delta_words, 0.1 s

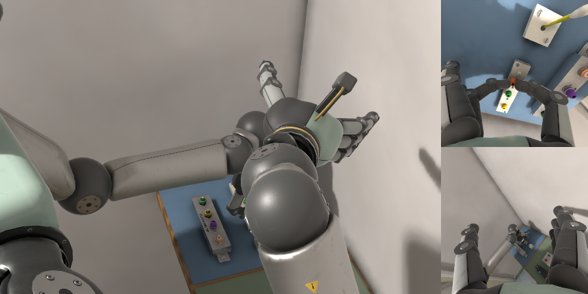R 127 557 698, 27 29 92, 84 40 -38, 126, tips 0 -75 145, 23 74 147, 0 74 147, -23 74 147. L 78 1100 999, 1 100 1, -83 1 -56, 5, tips 0 9 128, 23 -93 137, 0 -13 129, -23 -94 137. Base. Camera 1902, 1 67 74, 100 -1 0

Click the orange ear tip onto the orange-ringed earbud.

R right 0 tipaway 0 L left 8 up 19 near 8 ccw 1 tipright 1 close 5t500495498i500507504m500506498r500505503 B500500500
